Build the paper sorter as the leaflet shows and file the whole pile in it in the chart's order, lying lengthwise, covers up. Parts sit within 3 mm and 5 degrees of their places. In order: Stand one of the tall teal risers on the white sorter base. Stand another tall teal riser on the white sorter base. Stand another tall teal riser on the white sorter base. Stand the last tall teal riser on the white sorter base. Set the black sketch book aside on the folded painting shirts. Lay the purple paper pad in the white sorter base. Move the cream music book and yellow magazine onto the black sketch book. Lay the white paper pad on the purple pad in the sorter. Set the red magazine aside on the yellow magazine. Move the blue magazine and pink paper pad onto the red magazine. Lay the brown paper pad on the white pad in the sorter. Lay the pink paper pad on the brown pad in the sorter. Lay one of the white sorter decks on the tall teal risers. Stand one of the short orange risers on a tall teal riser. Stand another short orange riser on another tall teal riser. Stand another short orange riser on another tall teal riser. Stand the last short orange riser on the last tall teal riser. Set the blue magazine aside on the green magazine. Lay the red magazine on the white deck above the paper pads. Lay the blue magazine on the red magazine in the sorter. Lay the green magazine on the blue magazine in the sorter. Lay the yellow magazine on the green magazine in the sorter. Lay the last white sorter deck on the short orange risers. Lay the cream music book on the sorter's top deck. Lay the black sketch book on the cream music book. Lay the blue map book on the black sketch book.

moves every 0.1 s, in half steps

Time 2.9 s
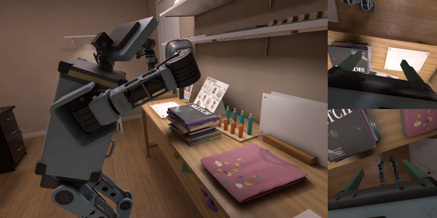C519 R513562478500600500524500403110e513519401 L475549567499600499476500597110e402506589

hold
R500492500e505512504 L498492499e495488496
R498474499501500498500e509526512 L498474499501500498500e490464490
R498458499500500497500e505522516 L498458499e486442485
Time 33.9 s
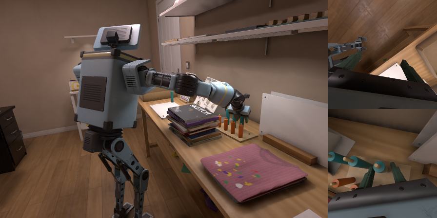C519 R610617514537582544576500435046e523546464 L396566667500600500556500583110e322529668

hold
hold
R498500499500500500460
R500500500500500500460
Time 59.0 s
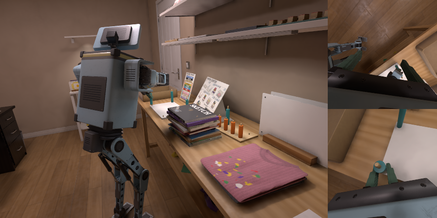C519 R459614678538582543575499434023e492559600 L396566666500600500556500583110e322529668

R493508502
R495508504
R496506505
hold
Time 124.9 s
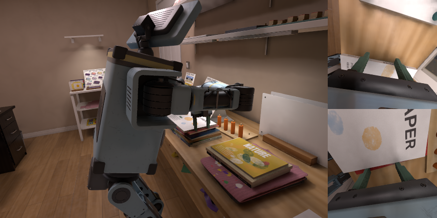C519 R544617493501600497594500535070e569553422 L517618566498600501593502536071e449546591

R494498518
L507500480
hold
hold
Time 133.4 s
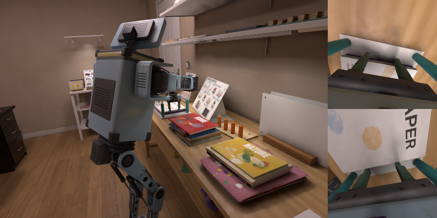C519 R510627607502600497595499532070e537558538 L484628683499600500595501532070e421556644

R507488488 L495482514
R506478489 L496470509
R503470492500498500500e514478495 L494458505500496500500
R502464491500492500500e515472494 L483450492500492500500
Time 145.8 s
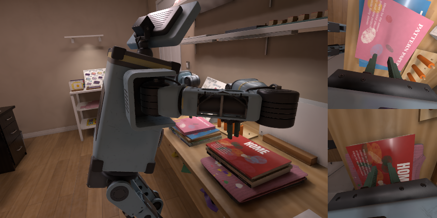C519 R571606442500600500589500545030e571545368 L536607515499600498589501545030e493551582

R461508596502496501500 L455510589500498500500
R462514594503496500500e513508595 L458516589
R463522595e507510598 L461522588500498500500
R466530595502498501500e499518597 L462530587
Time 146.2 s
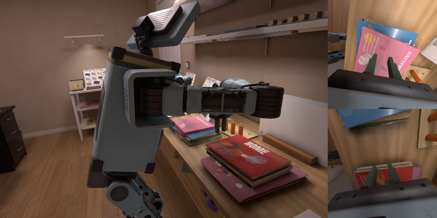C519 R561609466500600500588500547030e574547390 L525610537500600497588501547030e471550591

R468536589502496501500 L462536584499498502500
R471534581 L466534575
R474528571 L472528564500498500500
R480522553 L480520550
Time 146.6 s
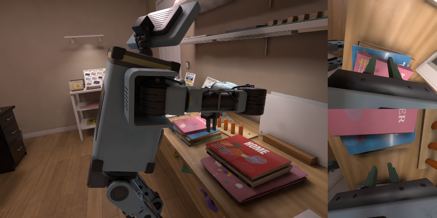C519 R555616484499600501587500549030e571552409 L517617553500600497588501548030e453549594

R488516533 L488514533
R495508516 L494508515
hold
hold
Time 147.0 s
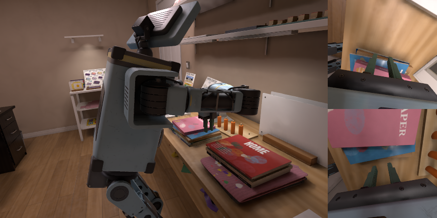C519 R553619489499600501587500549030e570554413 L515619558500600497588501548030e449548594

hold
R501516498497500498540 L501516498503500502540
R501532496494502495500 L501532498506498505500
R498538499 L501536498
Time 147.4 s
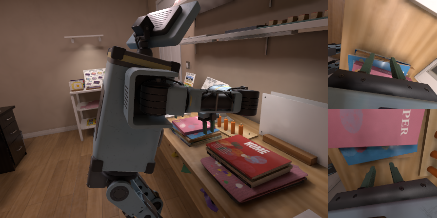C519 R553621489500600499587500549040e569555414 L515622558499600498588502548044e452550594

R499530502 L501530496
R498518503 L502518494
R498506506 L503506492
R494500511 L506500489
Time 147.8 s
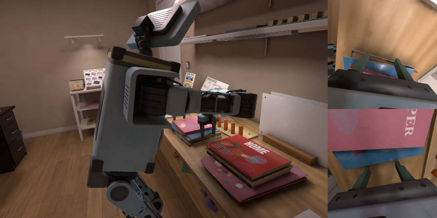C519 R553626489501600498588500548070e569558416 L516627557498600500587502549070e454552594

R491500516 L508500486
R491500516 L508500486
R492500517 L509500484
L510500483
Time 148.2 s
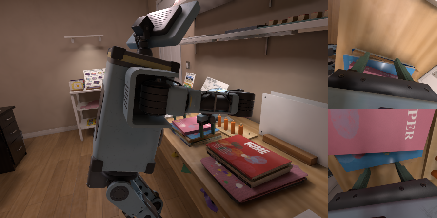C519 R552626490502600496588500548070e568558418 L516627556497600502587502549070e456553593

Le509496502
R490500517e498496509
hold
hold
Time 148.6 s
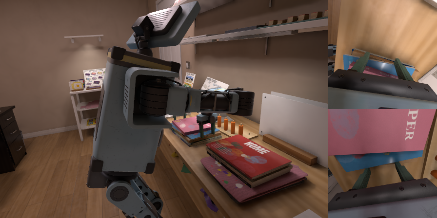C519 R552626490503600496588500548070e568557419 L516627556496600502587502549070e457552593

R491484516 L510484483
R492466511 L511466478495502496500
R499448494 L522450461
R509442472 L530444440494504495500
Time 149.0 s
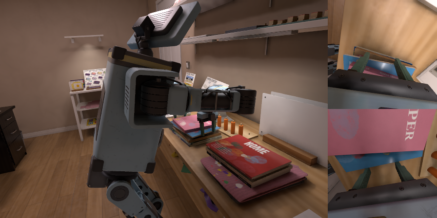C519 R553623490503600495588500548070e569554416 L517623555496600503587502549070e458551593

R519446449506500505500 L543446417
R526450432506502505500 L552452401495504494500
R529458424e518472406 L556458392e603502473
R529464422508502503500 L556462389495506494500e606500465
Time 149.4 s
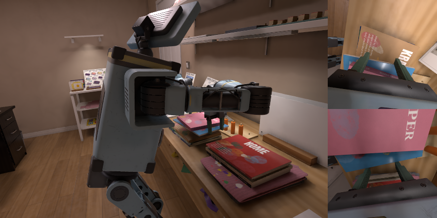C519 R561612472503600495589500546070e574548399 L526613537496600503588502548071e475551590

R527468420 L554468388e606502455
R530472420506502505500 L553472387492506494500e603504447
R529478419506502505500 L554476385e599504439
R529480419506502505500 L555480387492506494500e595502431
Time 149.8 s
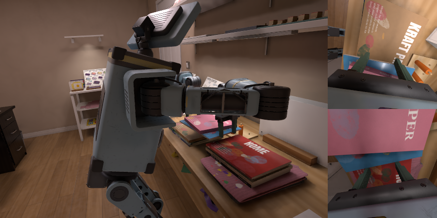C519 R570608451503600495589500545070e573544376 L536608517495600503589503546071e497552579

R531482418506502505500 L555482384
R529488419506502505500 L553486383493506492500
R529492419508504503500 L552488384493506492500
R529494419 L552492384
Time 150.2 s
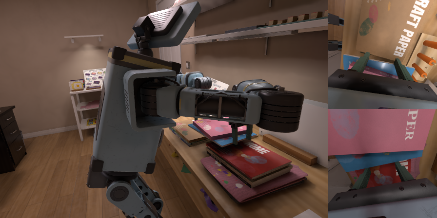C519 R578606429503600495590500543070e566543355 L547607496495600503590503544071e515553562

R529498419508502503500e457494425 L552496381492506494500
R529500419506502505500e455492431 L552498381
R530504420506502505500e456496439 L549500382492504494500
R528508423508502503500 L547504385492506494500
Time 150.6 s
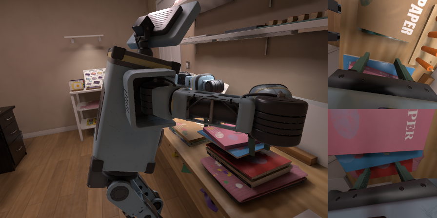C519 R587607407502600495591500541070e556542339 L557608476495600504591503542071e526554542

R521512436508502503500 L540508397
R518512453 L532508414
R508516479 L523514440
R500518500 L514516461
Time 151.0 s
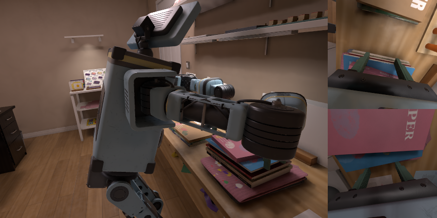C519 R592612393502600495592500540070e549544332 L563613461495600504591503541070e530556527

R495518514 L508516473
R493514520506500502500 L504512478
R492508521
L503500480
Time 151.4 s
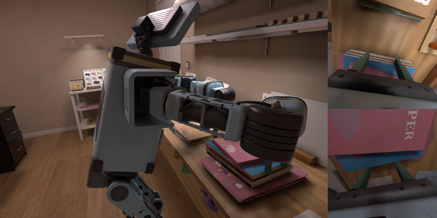C519 R593615392503600495592499540070e549544332 L564616461496600503591502541071e530557526

hold
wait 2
R492502517506498505500 L503500482e500496500
R498496503 L500494497e499492514
R504486488 L496486512
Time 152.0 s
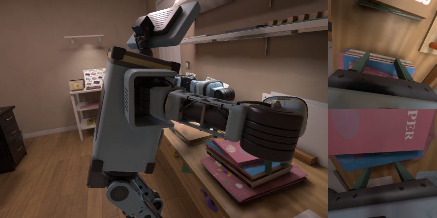C519 R593615392502600496592500540070e548544332 L564616461497600502591502541071e530557527

R506470485 L495470516
R503460490 L496462512
R500460497 L497460508
R499462504 L496460512
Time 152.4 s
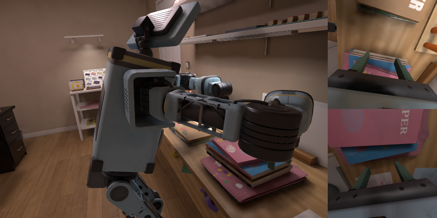C519 R594607390501600498591500541070e547543330 L563608463498600500592502540070e530553531

R490466523 L488464529
R479470544500500500460e516486515 L478472549498500499460
R468478569 L469480572
R462484584 L464484588
